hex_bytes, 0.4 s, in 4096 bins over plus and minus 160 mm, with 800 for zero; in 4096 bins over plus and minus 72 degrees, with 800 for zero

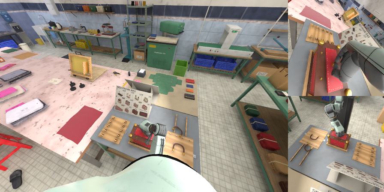R 4 787 342, 0 100 1, -65 -1 76, 0, tips 22 42 127, 25 65 129, 8 53 89, -13 48 80. Base. Head 23 46. Camera 941, 0 71 70, 100 0 0

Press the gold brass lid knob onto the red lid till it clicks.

8007FC7A2800800800FFF8108277DD80B7FC7DD8007FA7E68018047EB800800800800800
